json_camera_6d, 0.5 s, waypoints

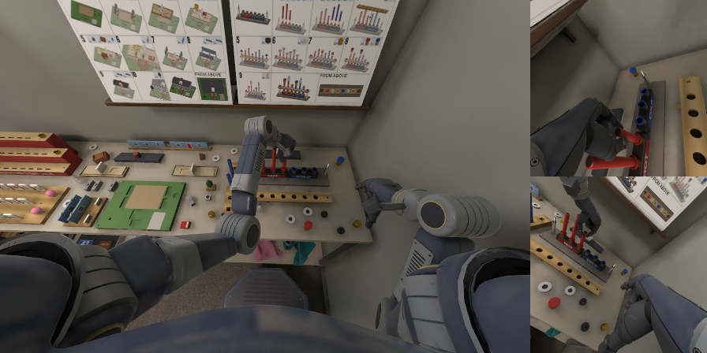R 283 81 510, 0 56 83, 3 -83 56, 72, tips 15 -12 123, 15 106 124, 6 43 74, -10 40 67, -22 39 60. L 82 -76 729, 1 56 83, -79 51 -34, 3, tips 15 -33 124, 16 -59 125, 7 -45 63, -10 -43 56, -22 -41 51. Base. Camera 700, 0 -56 -83
{"right": {"position": [0.283, 0.081, 0.510], "rotation": [-0.999, -0.029, 0.019, 0.034, -0.829, 0.558], "gripper": 0.072, "thumb": [0.015, -0.012, 0.123], "index": [0.015, 0.106, 0.124], "middle": [0.006, 0.043, 0.074], "ring": [-0.010, 0.040, 0.067], "little": [-0.022, 0.039, 0.060]}, "left": {"position": [0.082, -0.076, 0.729], "rotation": [0.612, 0.653, -0.445, -0.791, 0.510, -0.339], "gripper": 0.003, "thumb": [0.015, -0.033, 0.124], "index": [0.016, -0.059, 0.125], "middle": [0.007, -0.045, 0.063], "ring": [-0.010, -0.043, 0.056], "little": [-0.022, -0.041, 0.051]}, "base": [0.000, 0.000, 0.000]}

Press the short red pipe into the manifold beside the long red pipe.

{"right": {"position": [0.282, 0.081, 0.509], "rotation": [-0.999, -0.028, 0.019, 0.034, -0.830, 0.557], "gripper": 0.071, "thumb": [0.015, -0.012, 0.123], "index": [0.016, 0.106, 0.124], "middle": [0.006, 0.043, 0.074], "ring": [-0.010, 0.040, 0.066], "little": [-0.021, 0.039, 0.060]}, "left": {"position": [0.082, -0.070, 0.739], "rotation": [0.613, 0.658, -0.437, -0.790, 0.507, -0.346], "gripper": 0.000, "thumb": [0.020, -0.063, 0.111], "index": [0.022, -0.030, 0.111], "middle": [0.006, -0.045, 0.063], "ring": [-0.010, -0.043, 0.056], "little": [-0.021, -0.040, 0.052]}, "base": [0.000, 0.000, 0.000]}
